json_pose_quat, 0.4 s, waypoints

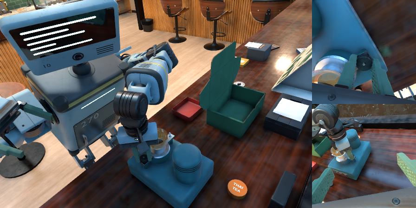R 344 -283 322, 77 49 -42, 51 -86 -7, 110. L 493 -81 133, 1 0 -100, -71 -71 0, 25. Base. Camera 846 -325 650, -58 55 -60, 74 66 -12
{"right": {"position": [0.344, -0.283, 0.322], "rotation": [0.168, -0.818, -0.205, -0.510], "gripper": 0.110}, "left": {"position": [0.493, -0.081, 0.133], "rotation": [0.001, 0.924, -0.382, 0.003], "gripper": 0.025}, "base": [0.000, 0.000, 0.000]}

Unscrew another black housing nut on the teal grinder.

{"left": {"position": [0.493, -0.081, 0.135], "rotation": [0.001, 0.853, -0.522, 0.003], "gripper": 0.040}}
